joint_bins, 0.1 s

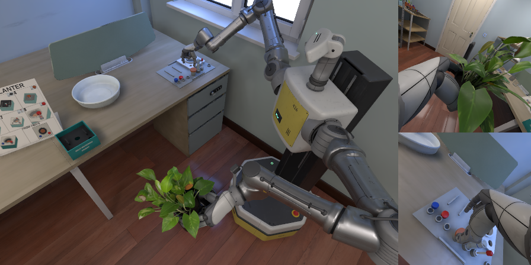R joints 29 121 -60 118 60 -38 83, 465 -676 868, 0 0 -100, 75 -67 0, 42, tips 12 11 134, 16 91 136, 7 47 80, -11 43 71. L joints 100 94 -98 133 -152 61 -10, 619 335 981, 78 -45 -43, -50 -87 0, 71, tips 12 -9 134, 25 -99 137, 8 -92 135, -11 -47 60. Torso joints 556. Base. Camera 642 635 1681, -12 -65 -75, -98 18 1

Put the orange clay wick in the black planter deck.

128 128 128 128 128 128 128 101 128 128 128 128 128 128 128 128 128 128 128 128 128 128 128 128 128 128 128 138 128 128 128 128 128 128 128 128 128 128 128 128 128 128 131 126
